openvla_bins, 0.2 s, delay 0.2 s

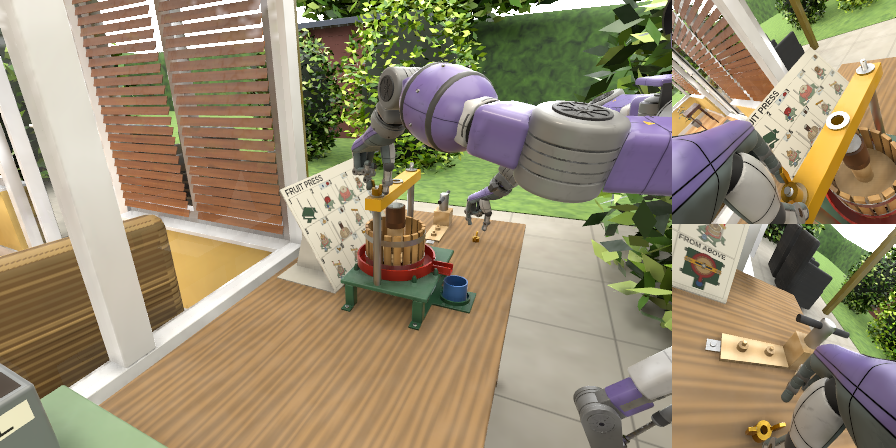R 456 0 1223, 5 93 37, -46 -30 83, 27, tips 15 17 124, 15 76 126, 7 43 74, -10 40 66. L 84 -79 793, 5 93 37, 51 30 -81, 17, tips 22 -25 124, 14 -70 125, 7 -44 74, -10 -40 66. Base. Camera 529, -4 -93 -37

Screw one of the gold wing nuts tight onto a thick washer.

129 137 131 128 127 128 73 128 128 128 128 128 128 128 128 128 128 128 128 128 128 128 127 109 121 1 128 131 129 127 124 129 128 128 129 128 128 128 128 128 128
